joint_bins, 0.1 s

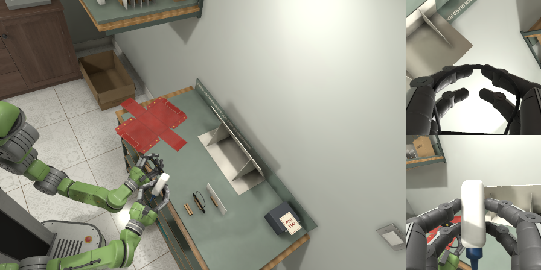R joints -12 -8 69 61 91 -75 69, 577 129 1193, 34 94 -3, 92 -34 -20, 25, tips 19 -20 146, 18 20 146, -18 21 146, -18 -20 146. L joints -13 -20 37 88 -65 -82 -32, 542 329 1040, 55 83 7, -65 38 65, 10, tips 18 17 143, 18 -9 142, -18 -14 143, -18 16 144. Torso joints 703. Base. Camera 620 -268 2108, 9 58 -81, 99 5 15

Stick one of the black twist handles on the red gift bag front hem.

128 128 128 128 128 128 128 20 128 128 128 128 128 128 128 128 128 128 128 128 137 130 137 131 164 109 126 15 128 128 128 128 128 128 128 128 128 128 128 128 128 128 128 128
